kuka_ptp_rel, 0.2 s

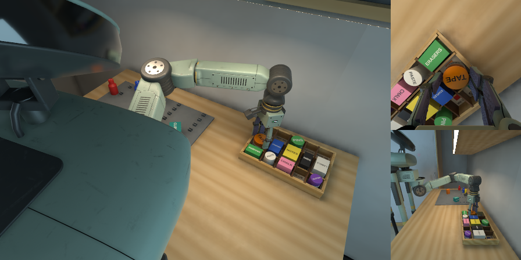R joints -18 104 84 100 76 93 155, 643 -281 58, 0 0 -100, 86 52 0, 59. Torso joints 568. Base. Camera 27 -252 677, 66 24 -71, 35 -94 0

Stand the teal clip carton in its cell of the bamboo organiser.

PTP_REL {A1 -0.19, A2 1.48, A3 -1.68, A4 -0.96, A5 -1.71, A6 1.57, A7 -0.42}
